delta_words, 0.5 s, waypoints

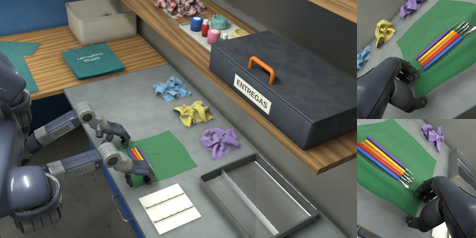R -113 1112 1020, 1 100 0, 84 0 54, 44, tips 15 17 124, 21 76 125, 4 76 125, -12 77 121, -28 79 109. L -218 1112 1213, 0 100 1, -92 0 -40, 44, tips 15 -17 124, 21 -76 125, 4 -77 125, -13 -76 122, -28 -79 109. Base. Camera 1126, 2 62 79, 100 -4 0

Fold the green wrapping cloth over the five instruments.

R left 1 down 5 near 1 tipnear 1 tipleft 1 close 15t500510500i500490500m500490500r500490500l500489500 L down 4 tipaway 0 close 14t500494500i500506501m500506500r500507500l500507500
